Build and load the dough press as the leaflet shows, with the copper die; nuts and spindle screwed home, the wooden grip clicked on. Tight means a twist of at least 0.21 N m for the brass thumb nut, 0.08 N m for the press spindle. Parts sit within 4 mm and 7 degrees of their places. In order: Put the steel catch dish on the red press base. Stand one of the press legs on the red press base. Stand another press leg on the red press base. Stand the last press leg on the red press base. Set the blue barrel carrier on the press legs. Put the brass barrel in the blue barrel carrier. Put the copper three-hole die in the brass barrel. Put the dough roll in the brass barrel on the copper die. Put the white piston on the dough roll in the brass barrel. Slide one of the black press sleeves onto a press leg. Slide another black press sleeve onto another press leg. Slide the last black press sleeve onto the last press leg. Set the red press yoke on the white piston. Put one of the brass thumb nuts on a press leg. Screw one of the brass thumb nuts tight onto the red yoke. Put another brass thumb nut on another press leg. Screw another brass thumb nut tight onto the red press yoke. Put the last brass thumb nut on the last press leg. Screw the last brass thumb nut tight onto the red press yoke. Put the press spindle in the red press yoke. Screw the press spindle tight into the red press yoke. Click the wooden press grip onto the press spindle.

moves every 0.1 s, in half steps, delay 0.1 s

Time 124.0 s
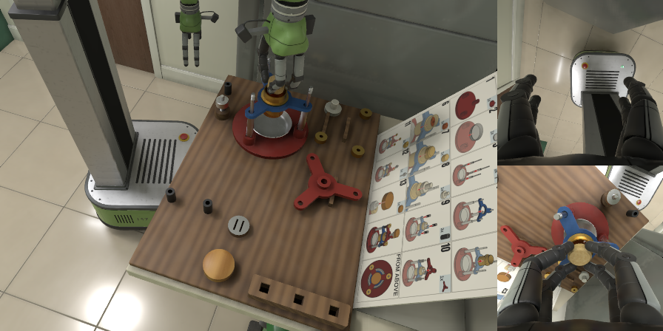C554 R522626394500600500466500594015t519484646i518515646m482513646r482486646e453581423 L463706522500600500503500400126t518574647i518426647m482426647r482574647e399604539

hold
hold
hold
hold
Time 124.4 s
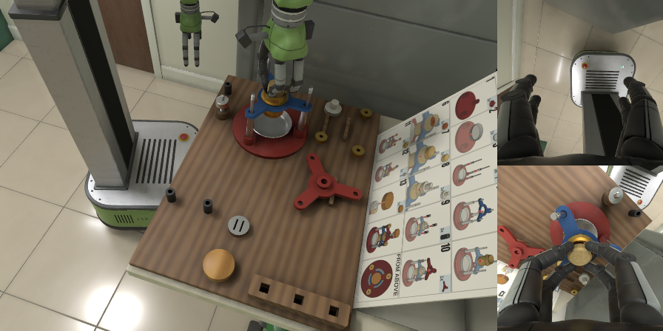C554 R522628394500600500466500594015t519484646i518515646m482513646r482486646e453582423 L463707522500600500503500400126t518574647i518426647m482426647r482574647e399604539

Ri500495498m500498499r500502499
Rt500501500i500498500m500499500r500501500
Rt500499500i500501500m500501500r500499500
Rt500498500i500501500m500502500r500498500
Rt500498500i500502500m500502500r500498500
R499494501t500497500i500503500m500503500r500497500
